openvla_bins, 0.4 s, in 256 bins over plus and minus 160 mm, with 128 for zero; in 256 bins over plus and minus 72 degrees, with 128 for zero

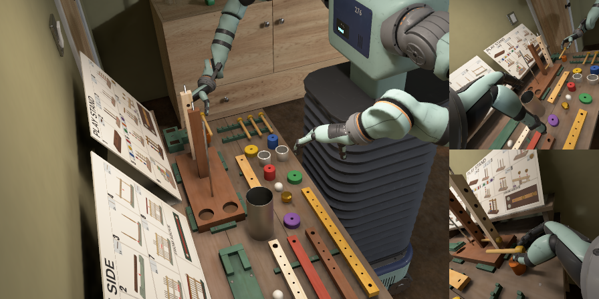R -76 -117 1393, 31 85 -42, -95 26 -17, 14, tips 13 25 104, 17 51 105, 4 51 105. L 212 6 931, -3 55 84, 98 17 -8, 81, tips 13 10 103, 18 -89 104, 3 -90 105. Base. Camera 882, -9 -76 -64

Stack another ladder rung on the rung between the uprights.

90 132 107 126 128 127 0 127 130 128 128 127 128 128 127 127 128 128 128 128 128 128 255 128 128 128 128 128 128 128 128 128 128 128 128
